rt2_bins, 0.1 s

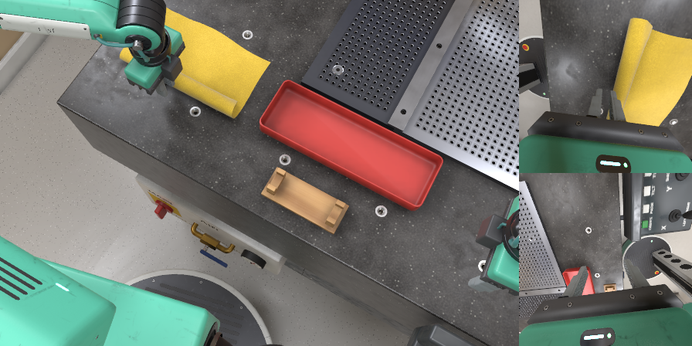R 330 -489 1053, 0 0 -100, -98 18 0, 70. L 533 89 889, 0 0 -100, 97 -24 0, 14. Camera 118 -231 1788, 31 10 -94, 28 -96 -1

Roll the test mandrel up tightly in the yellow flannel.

0 129 128 128 128 128 128 93 133 126 128 128 128 128 223
